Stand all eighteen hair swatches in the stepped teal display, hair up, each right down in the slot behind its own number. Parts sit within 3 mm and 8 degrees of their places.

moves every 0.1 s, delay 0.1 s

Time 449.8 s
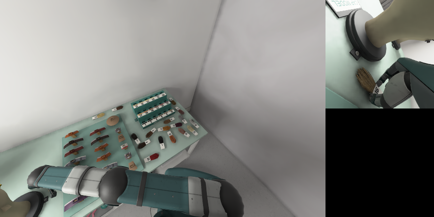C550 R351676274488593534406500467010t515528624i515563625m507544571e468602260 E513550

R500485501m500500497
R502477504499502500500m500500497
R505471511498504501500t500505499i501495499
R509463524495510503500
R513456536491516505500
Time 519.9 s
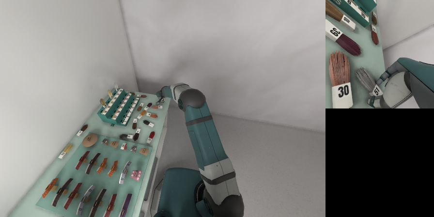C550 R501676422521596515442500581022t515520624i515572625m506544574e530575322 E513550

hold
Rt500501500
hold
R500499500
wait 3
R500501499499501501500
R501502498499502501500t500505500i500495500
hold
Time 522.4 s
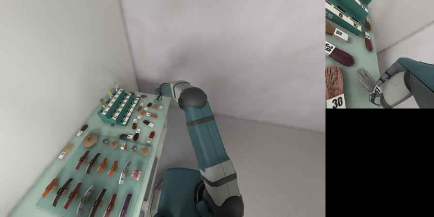C550 R493666420513598515447494585010t515529624i515564625m506544567e529571318 E513550

R447481492503512521500t500506499i501495499
R450482493502514524500t500507499i501494499
R454485494501514526500t500508498i501493498m500501498
R456487494501513526500t501508498i501491498
R458487493500512526500t501509497i501490497m500500497
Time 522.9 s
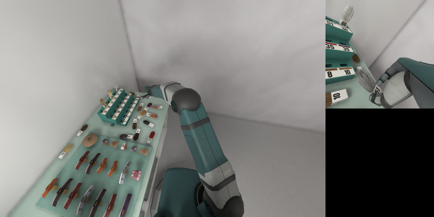C550 R466657417475595520477474594010t515530624i515564625m507545565e521568313 E513550

R461488493499511527500t501510497i501489497m500500498
R462490494498510527500
R461490494497509527500i502490497
R461489494497508528500
R460489494496507528500
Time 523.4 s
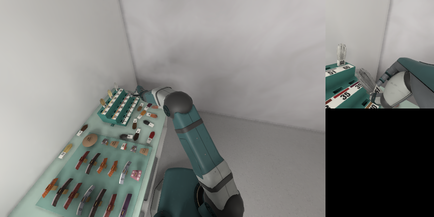C550 R443650414436572525508474596010t515530624i516564625m507545563e515571312 E513550

R458490495495505528500
R455490496495504528500
R452491499494502527500
R452493505494501525500
R457496511495501520500
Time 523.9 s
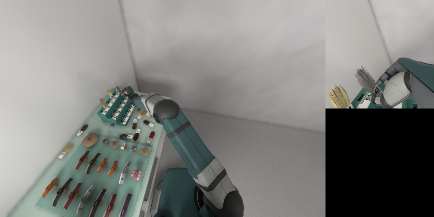C550 R417644414410535524523493597010t515530624i516563625m507545563e504584313 E513550

R465499514496500515500
R481500510498500508500
R495500503499500503500
R501499501t502509498i501492498
Rt501506499i500495499
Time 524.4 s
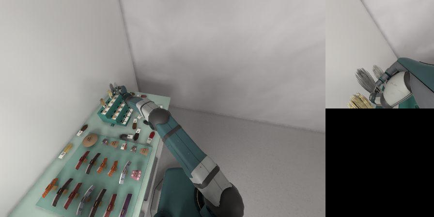C550 R407643418406523523524500597010t515529624i516564625m507545563e500596315 E513550

Rt501504499i500496499m500500501
Rm500500502
Rm500499503
R501499500
hold
hold
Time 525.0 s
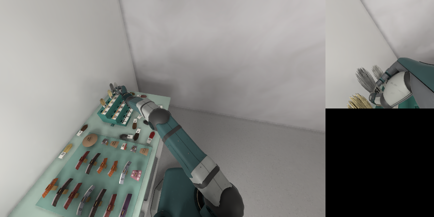C550 R408643418406523523524500597010t515529624i515564625m507544566e500596315 E513550

hold
R500503500
R501505500
R501507500
R500507500
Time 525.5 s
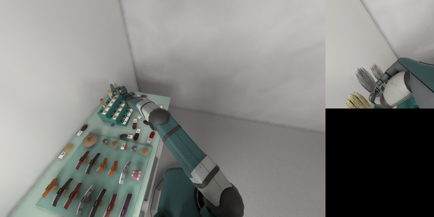C550 R408645418406523523524500597010t515529624i515564625m507544566e500597315 E513550

R500507500
R500506500
R500504500
hold
hold
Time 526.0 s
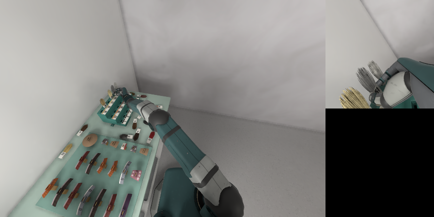C550 R408647418406523523524500597010t515529624i515564625m507544566e500599316 E513550

hold
R500502500
R500504500
R500506500
R500505500t500504499i501496499
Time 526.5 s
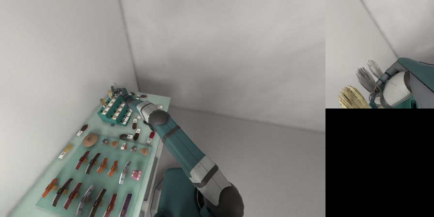C550 R407649418406523523524500597010t515529624i515564625m507544566e500600316 E513550

R500503500t500501500i500499500
Rt500499500i500501500
Rt500497500i500503500
Rt500495500i500504500
Ri500504500
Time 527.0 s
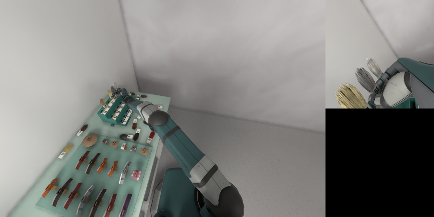C550 R407650418406523523524500597015t515526624i515567626m507544566e500601316 E513550

Rt500498500m500500502
Rm500500505
R502499499m500500506
R508498498500501500500m500500502
R514496497m500500502
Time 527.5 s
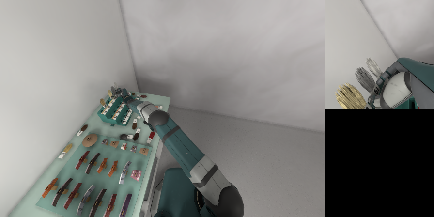C550 R409650418406523524524500597018t515524624i515570626m507543572e500599316 E513550

R516494496500501500500m500500502
R515495496500501500500
R510498497m500500502
hold
R500500500
